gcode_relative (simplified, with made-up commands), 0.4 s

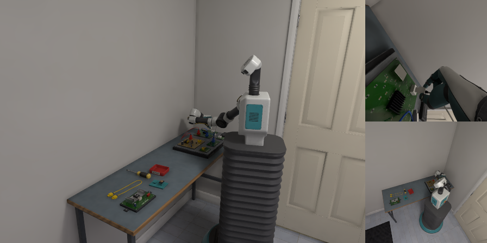R 324 -633 100, -57 0 -82, -31 -93 21, 6, tips 16 33 124, 16 61 125, 6 46 62, -10 43 55, -22 42 51. Base. Camera 68 1635 888, 21 -93 -31, -97 -22 1

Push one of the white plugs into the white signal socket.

G91 G1 X0.3 Y0.9 Z-0.6 A0.0 B0.0 C0.0 S0.0
M100 (thumb) -1.9 -17.7 9.9
M100 (index) -3.8 17.0 11.0
